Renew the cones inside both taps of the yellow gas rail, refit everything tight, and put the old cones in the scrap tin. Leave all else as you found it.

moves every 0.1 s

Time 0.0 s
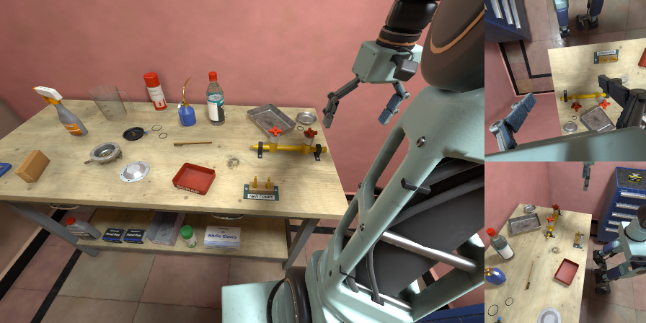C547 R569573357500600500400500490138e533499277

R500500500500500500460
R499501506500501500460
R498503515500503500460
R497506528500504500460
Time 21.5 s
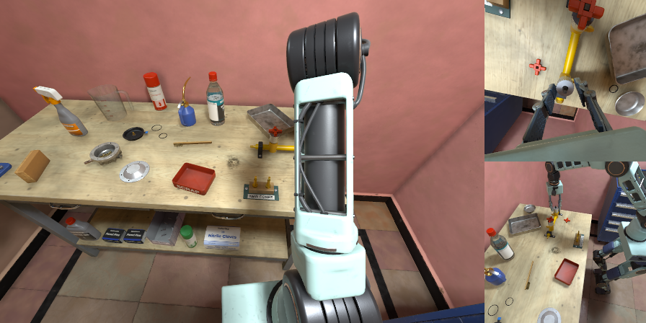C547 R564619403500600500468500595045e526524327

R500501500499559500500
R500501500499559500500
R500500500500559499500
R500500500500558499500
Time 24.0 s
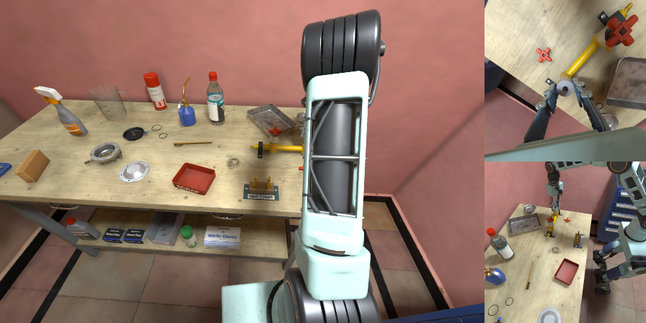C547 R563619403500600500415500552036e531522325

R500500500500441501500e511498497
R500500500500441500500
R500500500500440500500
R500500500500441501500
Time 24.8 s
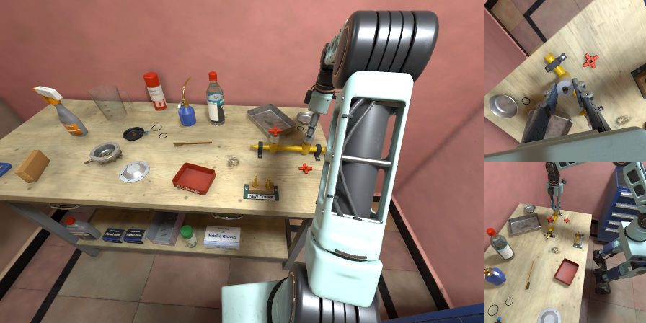C547 R563618403501600500468500405036e542521322

R500500500500441501500
R500500500499441501500
R500500500500441500500
R500500500500444500510
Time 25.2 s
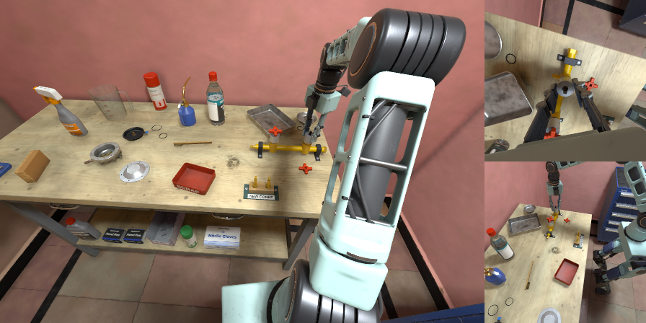C547 R564618403500600500555500416036e548521320

R500500500499465500509
R500500500500485500500
hold
hold
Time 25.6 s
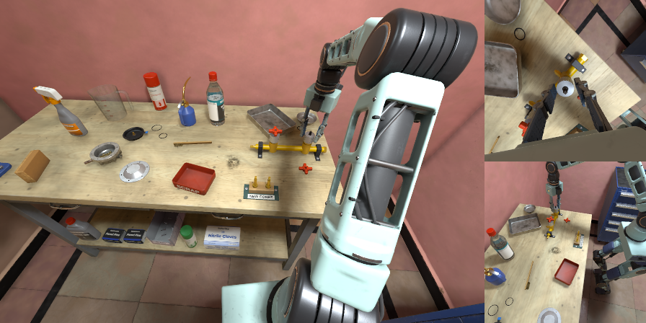C547 R564618403501600500579500439045e550521320

hold
hold
hold
R500500500500525500500
R500500500500550500500
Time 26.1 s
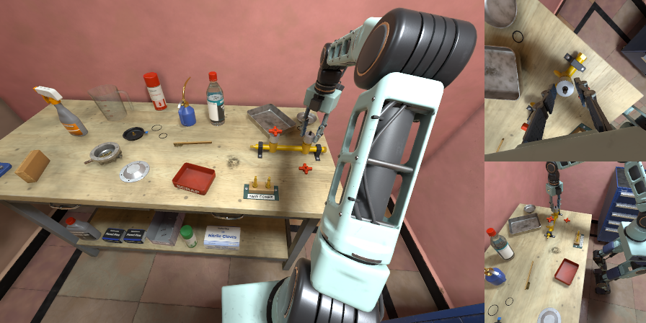C547 R564618403500600500569500427045e549521320

R500500501500558500500e484500505
R500500500500559500500
R500500500500559500500
R500500500500559500500
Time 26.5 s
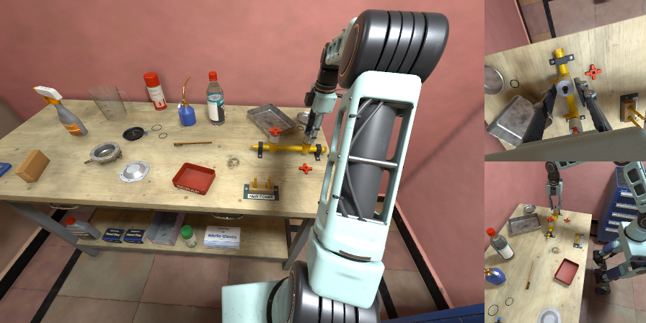C547 R563618403500600500498500400045e543521322

R500500500500559500500
R500500500500559500500
R500500500500559500500
R500500500500559500500
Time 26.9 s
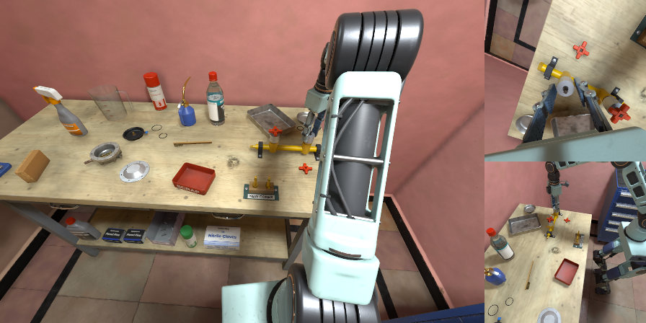C547 R564618403500600500420500439045e538521323

R499500500500559500500
R500501500499559500500
R500501500499558500500
R500500500500559500500
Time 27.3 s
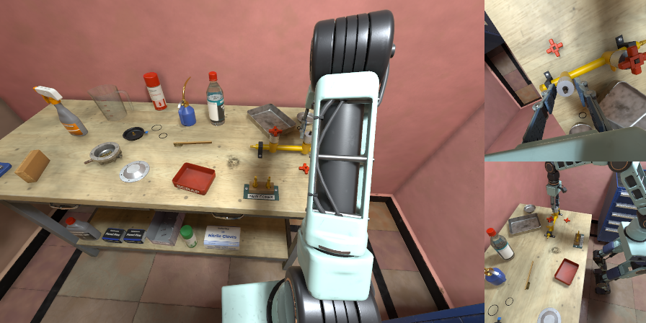C547 R563619403500600499406500535045e533522325

R500499500501559500500e484503504
R500500500500559500500
R500501500499559500500
R501500500500558499500
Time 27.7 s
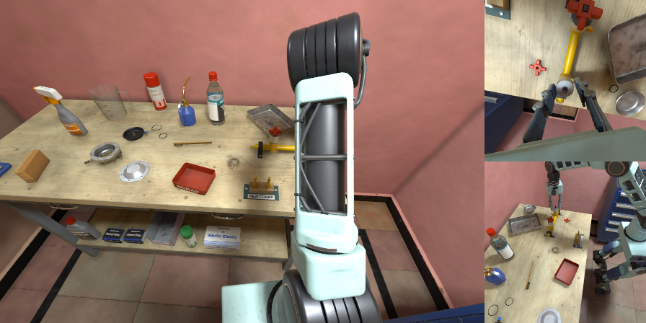C547 R563618403500600500469500595045e526524327

R501500500500558499500
R499500500500559500500
R500500500500560500500
R500500500500559500500
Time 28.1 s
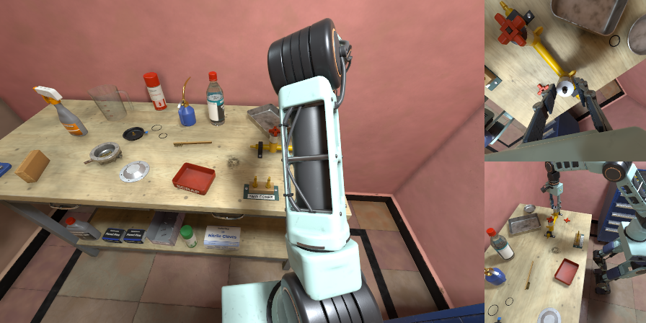C547 R563618403500600500555500583045e521527329

R500500500500558500500
R500500500500555500460
R500500500500535500460e490507505
R500500500500514500460
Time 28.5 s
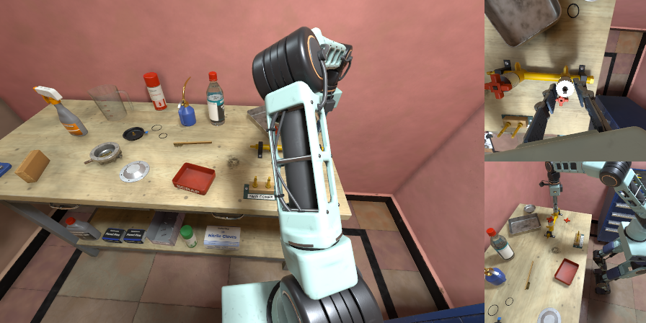C547 R563618403500600500597500524036e516530331

R500501500500504499464
hold
hold
hold
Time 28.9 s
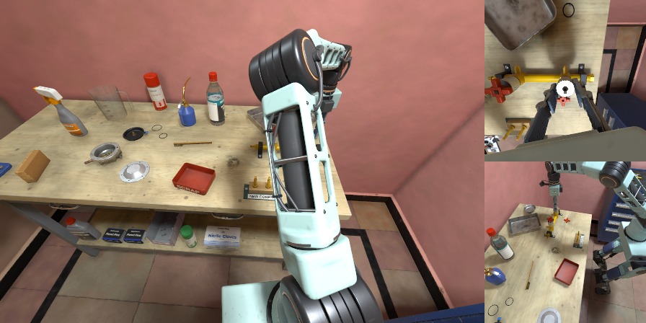C547 R563618403500600500598500520036e515530332

hold
R500500500500476500500
R500500500500453500500
R501500500500446500500
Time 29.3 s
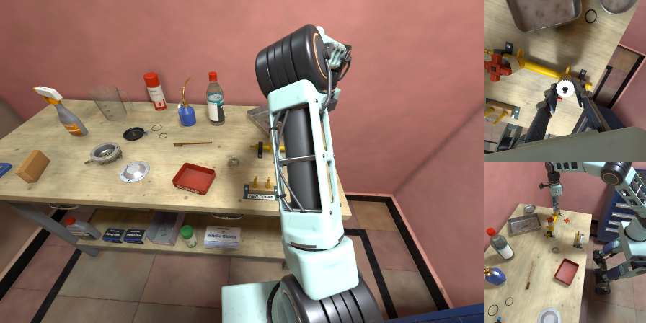C547 R563618403500600500579500561035e518529330

R501500500500445500500
R501500500500445500500
R501500500500445500500
R501500500500446500500
